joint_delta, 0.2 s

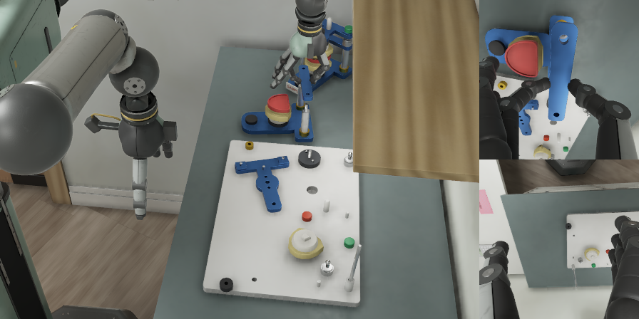R joints 131 37 -104 139 -72 30 103, 351 -133 379, 0 0 -100, 0 100 0, 126, tips 0 -75 145, 23 74 147, 0 74 147, -23 74 147. L joints 95 41 -124 53 -67 22 -68, 632 469 162, 0 -1 -100, 99 12 0, 20, tips 0 20 144, 23 -78 145, 0 -18 146, -23 -86 142. Torso joints 896. Base. Camera 585 -939 1223, -6 72 -70, 100 9 0

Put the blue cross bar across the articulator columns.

R500500500501500500501500 L487496499490511499499485t500482493i500500500m500527486r500497498 B500500500
